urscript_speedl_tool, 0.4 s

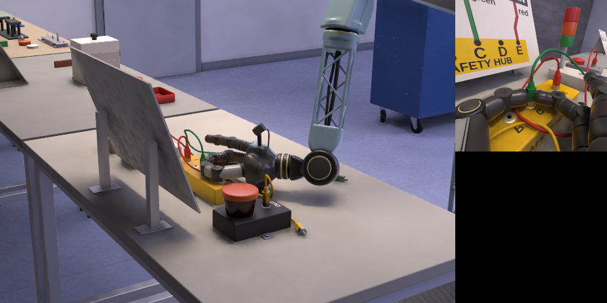R -55 588 1622, -97 4 22, 22 0 98, 6, tips 0 -16 158, 30 95 176, 0 13 161, -30 94 176. Camera 647, 0 33 95, 100 0 0

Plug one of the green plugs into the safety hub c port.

speedl(in_tool([-0.004, -0.001, -0.002, 0.00, 0.00, 0.00]), a=5)
rq_move(215)
set_thumb([0.000, -0.071, 0.032])
set_index([0.000, 0.070, -0.045])
set_middle([0.000, 0.100, 0.049])
set_ring([0.000, 0.070, -0.043])
